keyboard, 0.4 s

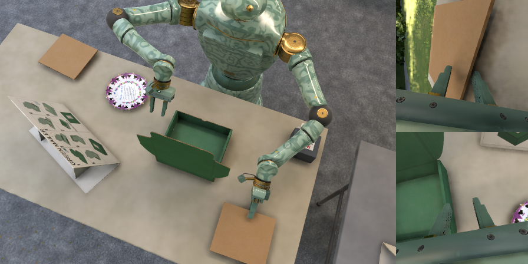R -153 1246 652, -18 84 -51, -94 1 35, 41. L 235 1365 250, -27 58 -77, 17 82 55, 40. Base. Camera 2140, 1 91 41, 100 -1 0

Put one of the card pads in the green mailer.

L> a2 r35 s6 x22
